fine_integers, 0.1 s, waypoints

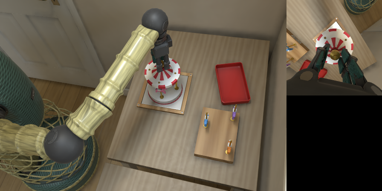R 824 -85 224, -1 1 -100, -21 98 1, 37. Camera 817 -785 1177, -7 51 -86, 98 -11 -15
82378,-8534,22385,3377,-31152,-187,3700

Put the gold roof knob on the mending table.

82410,-8549,22753,-3030,-31160,-105,3702
